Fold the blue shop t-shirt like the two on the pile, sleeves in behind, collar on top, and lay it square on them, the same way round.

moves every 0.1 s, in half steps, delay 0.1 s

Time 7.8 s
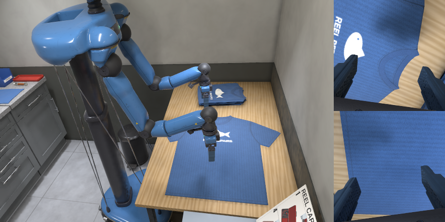C535 R530730481500600500498500600094e456696498 L538730595500600500498500600094e462693607

hold
R498502498500498500500 L498502500500504500500
R493504495500494500497 L498504502500510500497
R491508493500490500500 L497508505500514500500
R489510494500486500500 L495510505500516500497
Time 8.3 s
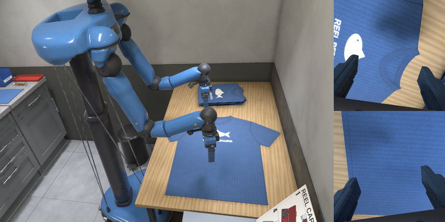C535 R529730481500600500495500600091e455696498 L538731596500600500503500600091e462693607

R486512492500486500500 L495512505500518500500
R486512490500484500495 L495512507500520500497
R486512488500482500500 L495512507500522500500
R484514489500482500500 L495514507500524500497
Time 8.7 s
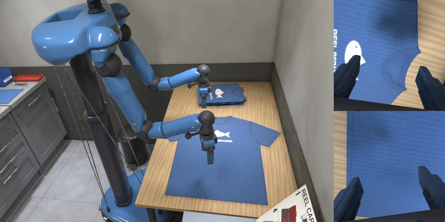C535 R526733479500600500482500598086e453697498 L536733597500600500518500598086e460694608

R482516489500480500500 L495516507500528500500
R481516487500478500494 L493518509500528500497
R481518485500478500500 L493518509500530500500
R479520485500476500497 L493518509500532500497
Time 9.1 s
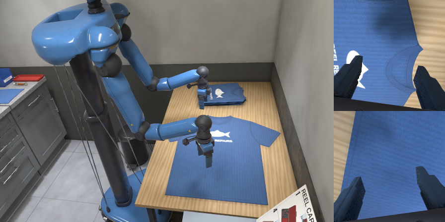C535 R522737476500600500467500594080e449698498 L535737599500600500538500593080e458695608

R479520485500476500500 L493518509500532500500
R479520485500476500497 L493520509500532500496
R477520486500474500500 L492522510500534500500
R477520484500472500496 L492522512500536498497
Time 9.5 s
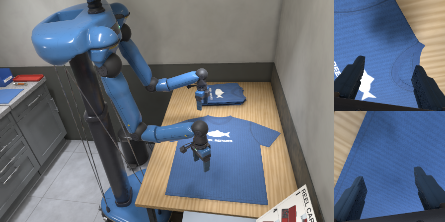C535 R518742473500600501450499586074e445699499 L534742601500600500560500580073e456695609

R477522484498472500500 L492520512500536498500
R477522484498474500497 L492520510500536500497
R477522484500474500500 L492522510500536500500
R477522484500474500497 L493522509500534500496
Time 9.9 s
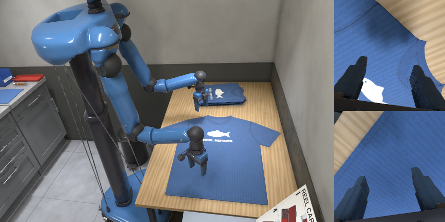C535 R513747469500600500432500574067e440700499 L532747603500600500580500560067e453696610

R477520484500474500500 L494520511500534500500
R477520484500474500496 L492520512500534500497
R477520486500474500500 L492520510500534500500
R479520485500474498500 L493520509500534500500
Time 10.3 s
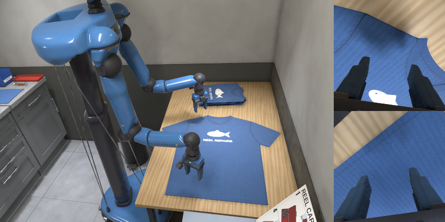C535 R507751465500600500419500558060e437700500 L531752606500600500593500536060e451697611

R479520485500476500500 L493518509500532500500
R480518487500478500495 L493518509500530500495
R481516487500480500500 L493518507500528500500
R483516487498480500500 L495516507500526500500
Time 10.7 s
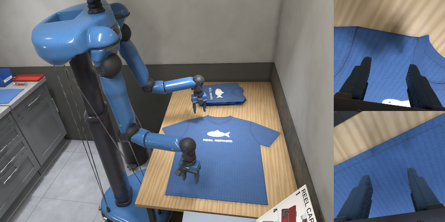C535 R503756462500600501409500542055e434701501 L529756608499600500599501512055e450698611

R484514489498480500500 L495514507500524498500
R484514491500482500496 L495514507500522498496
R486512490500486500500 L495512507502520500500
R488510492500486500500 L495510505502520500500
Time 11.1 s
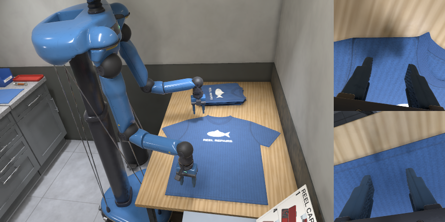C535 R499759460500600500404500529051e432701502 L528759609500600500600500494051e448698612

R490510492500488500500 L497510505500518500500
R491508493500490500500 L497508505500514500500
R493506497500492500500 L498504502500508500500
R498502498 L498502502500504500500
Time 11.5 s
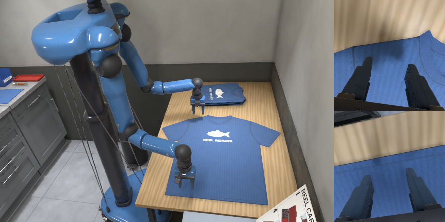C535 R497761458500600500402500520051e431701502 L527761610500600500598500481051e448698612

hold
L500500500
hold
R500502500
R500504500 L500502500
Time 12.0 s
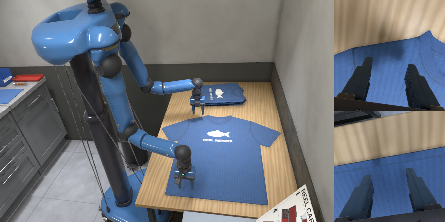C535 R497761458500600500402500519051e431701502 L527762610500600500598500480051e448698612

R498508500 L500508500
R498512500 L498514500
R498516500 L498518500
R498520500 L498520500
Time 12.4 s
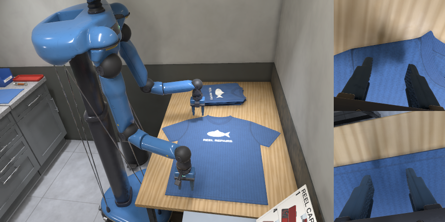C535 R497764458500600500402500519051e431701502 L527764610500600500598500480051e448698612

R498524500 L498522500
R498524500 L498524500
R498524500 L498524500
R500522500 L498524500
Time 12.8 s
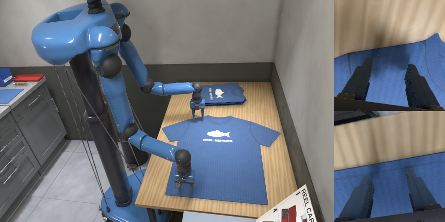C535 R497769458500600500402500519051e431701502 L527769610500600500598500480051e448698612

R500520500 L498522500
R498518500 L500518500
R498514500 L500512500
R500508500 L500508500
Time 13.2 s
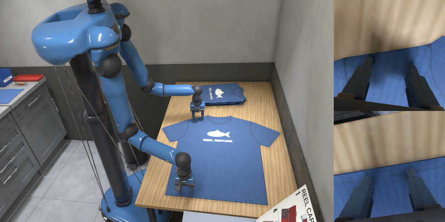C535 R496774458500600500402500519051e431701502 L527774610500600500598500480051e449698612

R500504500500500500497
R500502500500500500496 L500500500500500500497
R500500500500500500509 L500500500500500500496
L500500500500500500508
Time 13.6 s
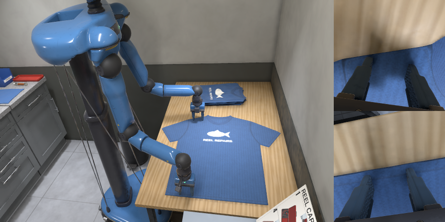C535 R496774458500600500402500519047e431701502 L527774610500600500598500480051e449698612

hold
hold
hold
hold
R500504500 L500502500
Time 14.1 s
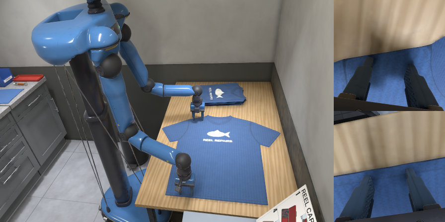C535 R496774458500600500402500519050e431701502 L527774610500600500598500480049e449698612

R500504500500500500492 L500504500500500500493
hold
R500504500
R500504500500500500490
R500504500500500500495 L500504500500500500495
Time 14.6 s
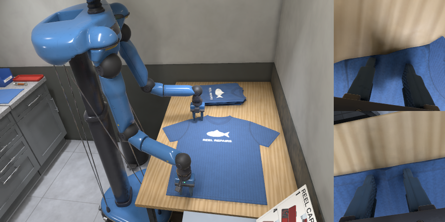C535 R496774458500600500402500519042e431701502 L527775610500600500598500480042e449698612

R498504500500500500504
hold
R500504500500500500497 L498504500500500502494
hold
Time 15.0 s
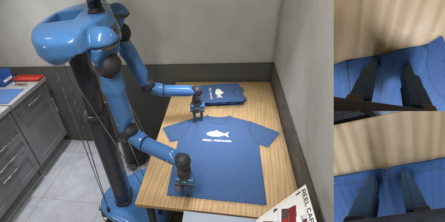C535 R496774458500600500402500519035e431701502 L527775610500600500598499480038e449698612

hold
hold
hold
hold
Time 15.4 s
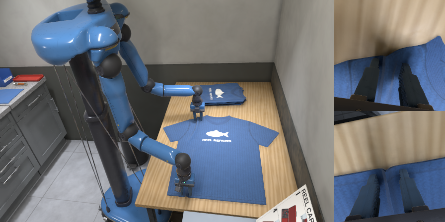C535 R496774458500600500402500519033e431701502 L527775610500600500598500480032e449698612

R500504500500500502493 L500502500500500500494
hold
hold
hold
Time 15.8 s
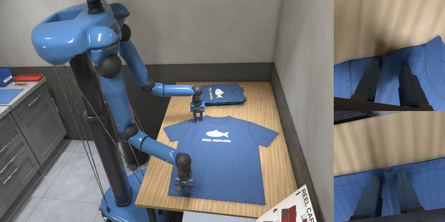C535 R497774458500600500402500519026e431701502 L527775610500600500598500480032e449698612

hold
hold
R500504500500500500495 L498504500500500500494
hold
hold
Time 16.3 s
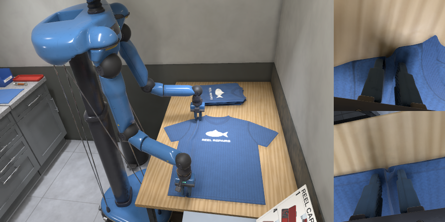C535 R497774458500600500402500519026e431701502 L527775610500600500598500480021e449698612

hold
hold
hold
R498504500500500500493 L500504500500500502494
hold
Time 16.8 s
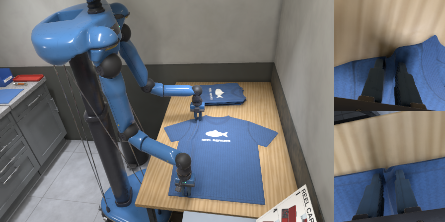C535 R497774458500600500402500519022e431701502 L527775610500600499598499480021e449698612

hold
hold
hold
hold
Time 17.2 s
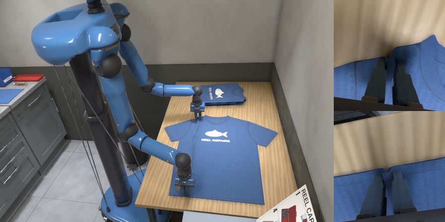C535 R496774458500600500402500519015e431701502 L527775610500600499598500480016e449698612

R500504500502500500495 L498502500502500500494
hold
R500504500500500500495
hold
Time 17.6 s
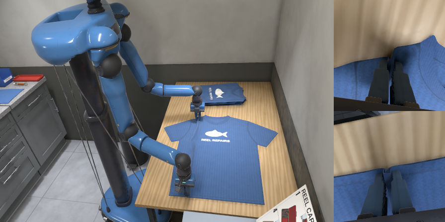C535 R497774458501600500402500519011e431701502 L527775611500600500598500480010e449698612

R498504500500500502496 L500504500500500500497
hold
R500504500500500500496
hold
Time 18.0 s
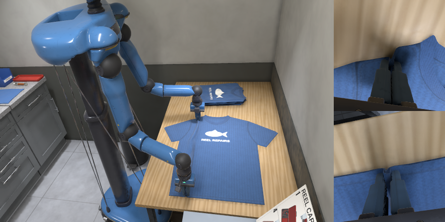C535 R496774458500600500402500519011e431701502 L527775611500600500598500480006e449698612

hold
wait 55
R500498500 L502496500
R502492500500500500500 L504490499
R504486499 L506484499
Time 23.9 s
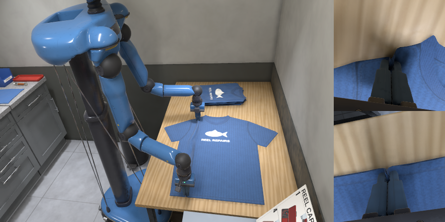C535 R497774458500600500402500519005e431701502 L527774610500600500598500480005e449698612

R506480499500500498500 L506480501500500498500
R506474497 L506476501499500496500
R506472497500500498500 L506474499
R510470496499500496500 L508470499500500498500
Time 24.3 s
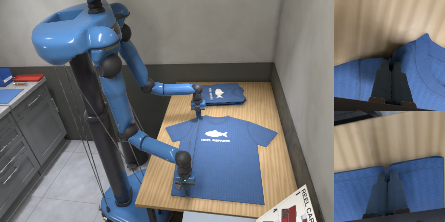C535 R498770458501600500402501519005e431701502 L528770610502600500598498480005e448698612

R510468496499500496500 L510468500499500496500
R511466496499500496500 L512466500
R513464496499500496500 L512464500499500496500
R515462495499500496500 L516460499499500496500
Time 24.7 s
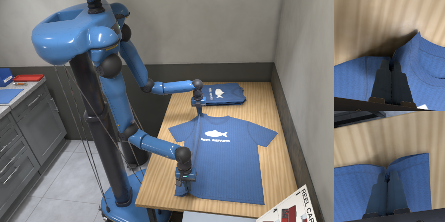C535 R500763457504600499402504519005e431701502 L530763610504600500598496480005e448698612

R515460495499500496500 L516460497499500496500
R519458495499500496500 L520458497499500494500
R522458496499500494500 L522458496499500494500
R522458496499500494500 L524456496499500494500
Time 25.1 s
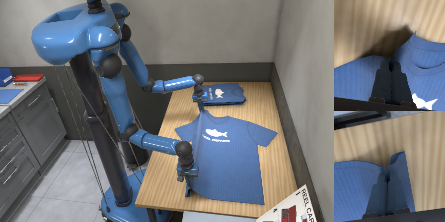C535 R504754456507600499402508519005e433701501 L534754610508600499598492480005e450698612

R523456494499500494500 L526456496499500494500
R527456493499500494500 L526456496499500494500
R530456495499500494500 L528456495499500494500
R530456495499500494500 L530458495499500494500
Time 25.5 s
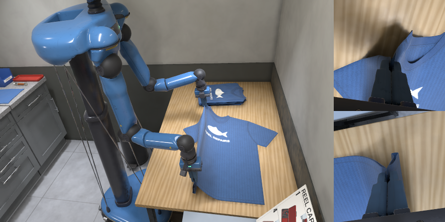C535 R509744455512599498403512519005e436700499 L539744609512599498597488481005e453697612

R529456493499500492500 L530458495499500494500
R529458493499500492500 L530458495499500494500
R530460495499500494500 L530458495499500494500
R530460495499500494500 L532458494499500492500
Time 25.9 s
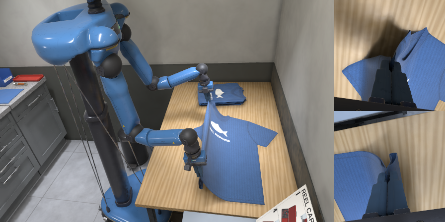C535 R516735454518598497403518519005e441700496 L546735607517599497597483481005e458695612

R529460493499500494500 L529462493499500494500
R527462493497500494500 L529462493499500494500
R528466495497500494500 L528464495499500494500
R528466495499500494500 L526466496499500494500
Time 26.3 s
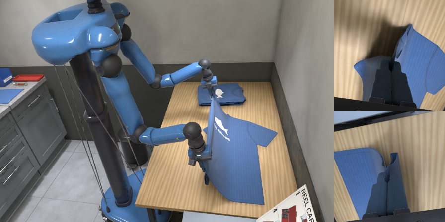C535 R522726452522598496404522519005e446698493 L553726606521598496596478481005e464692611

R525468494 L524468496499500496500
R523470494499500496500 L524470496499500496500
R522474496499500496500 L522474496499500496500
R520474497499500496500 L520476497499500496500
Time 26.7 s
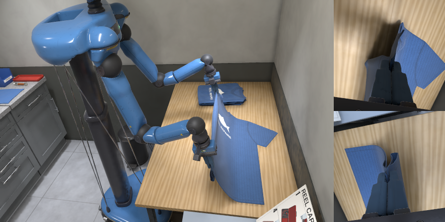C535 R528719451525597495405525519005e451697490 L559719605525597495595475481005e469689611

R517476495499500496500 L518476497499500496500
R515480495499500496500 L516478497499500496500
R512482498 L514482498
R510484498500500498500 L512486498500500498500
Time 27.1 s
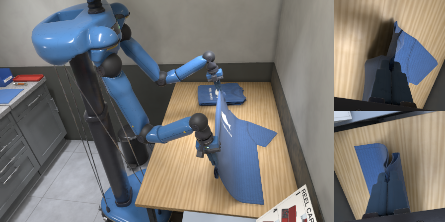C535 R533714450528596495406528518005e455695489 L563714604527596495594472481005e473687610

R510488498 L510488500
R506494499500500498500 L504492501500500498500
hold
hold
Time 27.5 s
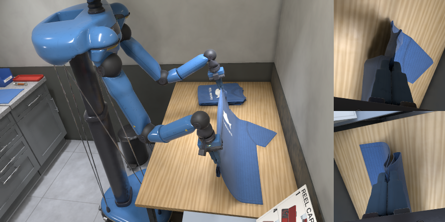C535 R535712450529596495406529518005e457694488 L565712604529596494594471481005e475686610

hold
hold
hold
L500500500
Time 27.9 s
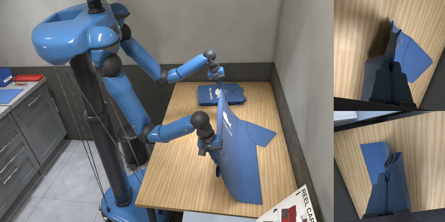C535 R535712450529596495406530518005e457694488 L565712604529596494594471481005e474686610

hold
hold
hold
hold
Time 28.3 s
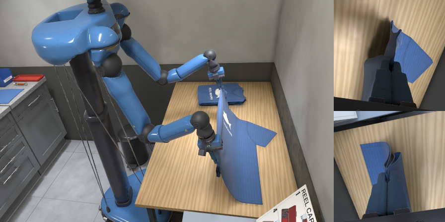C535 R535712450529596495406530518005e457694488 L565712604529596494594471481005e474686610

hold
hold
hold
hold
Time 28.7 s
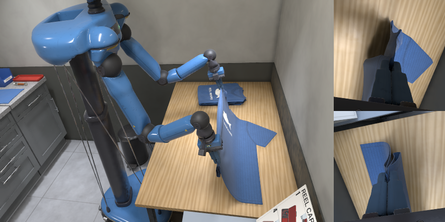C535 R535712450529596495406530518005e457694488 L565712604529596494594471481005e474686610

hold
hold
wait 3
R496504501 L496504501
R494508501 L494508501
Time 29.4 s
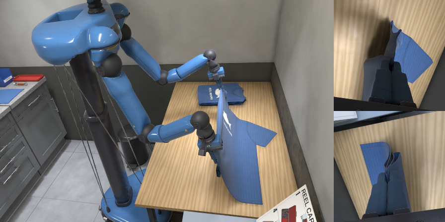C535 R535712450529596495406530518005e457694488 L565712604529596494594471481005e474686610

R492510501 L492512501
R490512502 L490512504500500498500
R490516500500500498500 L490514504
R490518500 L490516502
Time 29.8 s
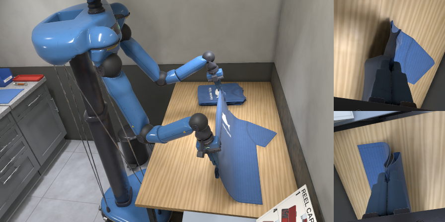C535 R533715450529595495406530518005e455695489 L563715604529595494594470481005e472688611

R488518502 L488520502500500498500
R486520502498500498500 L486522502
R484522503 L484522503
R482522503500500498500 L484522503500500498500
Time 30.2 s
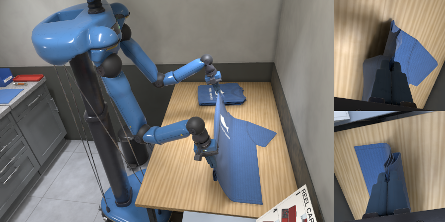C535 R530720451530595494407531518005e451697491 L561720604530595494593469481005e468690611

R480524503499500496500 L481524505
R480526503 L479526506500500498500
R478526504500500498500 L478526504499500496500
R476526504 L476526504
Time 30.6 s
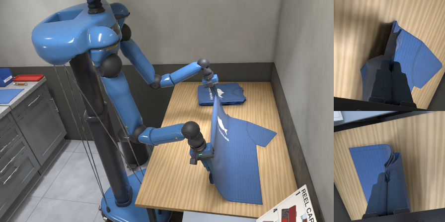C535 R526725452532594494407533518005e445699494 L556725605532595493593468482005e463693611

R472526505499500496500 L474526504499500496500
R472526505 L473526507
R471526507499500496500 L471526507499500496500
R471528507499502496500 L470528505
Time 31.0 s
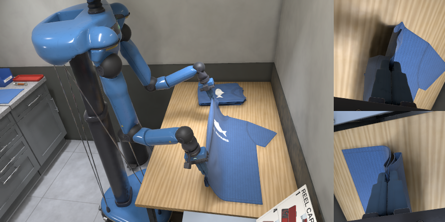C535 R520731453534594494408535518005e437700498 L551731606534594493592465482005e455696612

R468528506499502496500 L468530506499498496500
R468528506499500496500 L469530507
R468530506497500496500 L469530507499500496500
R468530506497500496500 L468530506501500494500
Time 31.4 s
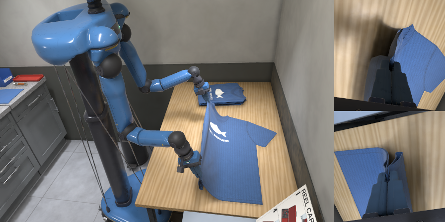C535 R513738454537593493409538518005e429701503 L544738608537593492591463483005e445699612

R468530506499500496500 L468530506501500494500
R468532506499500494500 L468530506499500496500
R468532506 L469530507499500496500
R470530505499500496500 L469532507499500496500
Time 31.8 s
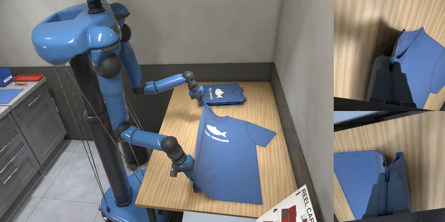C535 R506745455540591492411541518005e422701509 L537745609540591492589459483005e435700613

R476524504499500496500 L469532507499500496500
R486514502 L472530505499500494500
L484518503
hold
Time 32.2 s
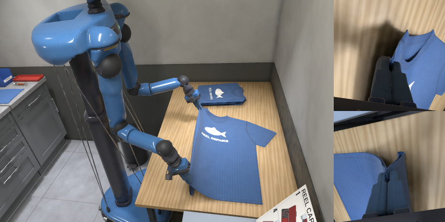C535 R502749456542590492411543518005e417700513 L531752610544590491588456483005e426701612

L500500500
hold
hold
hold
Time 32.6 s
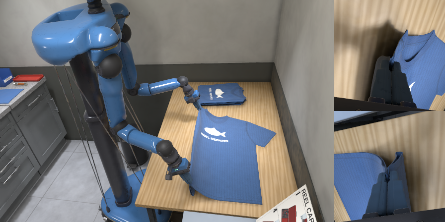C535 R503750456542590492411543518005e417700513 L531752610544590492588456483005e425701612

hold
hold
hold
hold
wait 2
